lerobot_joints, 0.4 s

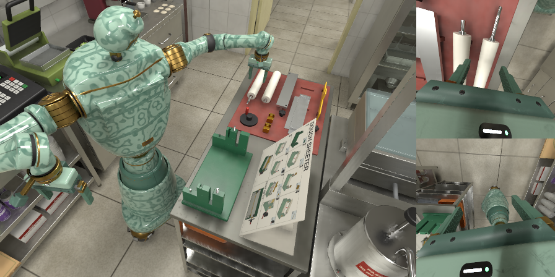R joints 120 77 -85 121 -126 142 -137, 359 -358 1140, 0 0 -100, -77 -64 0, 110. L joints 130 117 -106 98 126 -133 -36, 232 652 994, 0 1 -100, -92 -40 -1, 66. Torso joints 321. Base. Camera 866 -313 1780, -47 46 -75, 68 73 1
{"right_j1.pos": 120.2, "right_j2.pos": 76.6, "right_j3.pos": -84.9, "right_j4.pos": 121.2, "right_j5.pos": -126.5, "right_j6.pos": 142.2, "right_j7.pos": -137.5, "right_grip.pos": 100, "left_j1.pos": 130.1, "left_j2.pos": 116.6, "left_j3.pos": -105.7, "left_j4.pos": 97.8, "left_j5.pos": 125.7, "left_j6.pos": -132.7, "left_j7.pos": -36.4, "left_grip.pos": 60, "t1.pos": 320.8, "forward.pos": 0.0, "left.pos": 0.0, "turn_left.pos": 0.0}

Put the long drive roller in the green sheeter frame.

{"right_j1.pos": 120.3, "right_j2.pos": 76.6, "right_j3.pos": -84.9, "right_j4.pos": 121.2, "right_j5.pos": -126.5, "right_j6.pos": 142.3, "right_j7.pos": -137.5, "right_grip.pos": 100, "left_j1.pos": 140.8, "left_j2.pos": 120.0, "left_j3.pos": -113.7, "left_j4.pos": 85.2, "left_j5.pos": 113.4, "left_j6.pos": -128.0, "left_j7.pos": -53.7, "left_grip.pos": 60, "t1.pos": 320.5, "forward.pos": 0.0, "left.pos": 0.0, "turn_left.pos": 0.0}
